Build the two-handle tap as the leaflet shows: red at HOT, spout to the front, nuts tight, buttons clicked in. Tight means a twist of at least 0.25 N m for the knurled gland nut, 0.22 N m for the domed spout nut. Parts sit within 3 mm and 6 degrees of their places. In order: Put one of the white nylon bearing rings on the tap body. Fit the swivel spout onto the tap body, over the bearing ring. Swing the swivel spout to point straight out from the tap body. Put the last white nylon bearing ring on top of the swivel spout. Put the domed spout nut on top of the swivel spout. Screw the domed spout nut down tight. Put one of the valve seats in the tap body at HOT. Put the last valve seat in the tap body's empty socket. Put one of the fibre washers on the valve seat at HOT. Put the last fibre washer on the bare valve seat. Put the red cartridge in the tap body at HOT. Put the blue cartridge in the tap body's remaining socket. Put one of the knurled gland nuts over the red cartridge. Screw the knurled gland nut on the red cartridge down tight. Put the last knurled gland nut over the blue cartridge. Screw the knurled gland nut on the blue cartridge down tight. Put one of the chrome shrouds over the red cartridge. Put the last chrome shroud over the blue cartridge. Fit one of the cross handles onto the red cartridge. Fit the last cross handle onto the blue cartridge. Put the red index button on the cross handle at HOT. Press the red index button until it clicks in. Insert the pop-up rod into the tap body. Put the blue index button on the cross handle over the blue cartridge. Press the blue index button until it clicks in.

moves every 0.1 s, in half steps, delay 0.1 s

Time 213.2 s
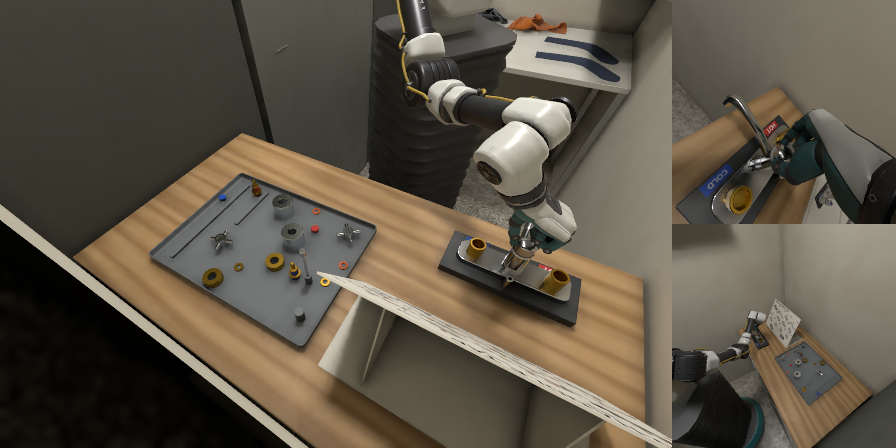C550 R587616340500600500596500473011t515528624i515565625m506544563r490541557l479540552e550577421

R498494494498516501500
R497494492498512501500i505472488r499501499
R497494492498510501500
R497494492498510501500
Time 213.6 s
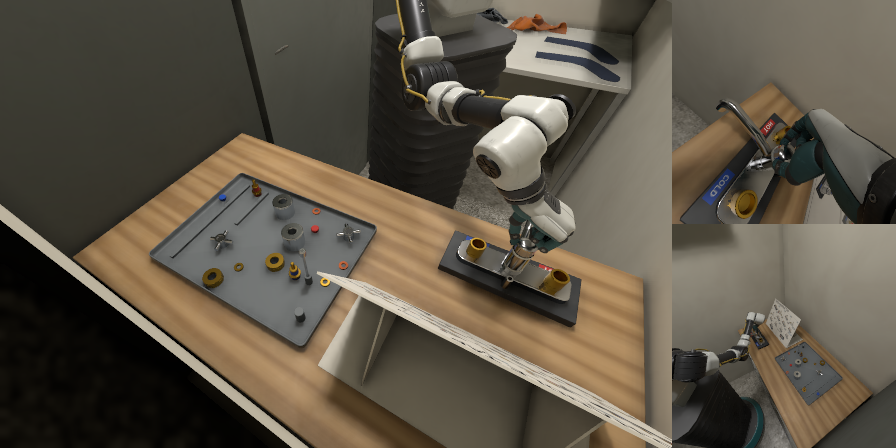C550 R587616340500600500593500463012t514528624i516565625m506545563r490542556l478541551e550580423

R498494494498510501500
R499494496498514501500t505530488r500501500l500501500
R499494496498520501500
R499494496498524501500
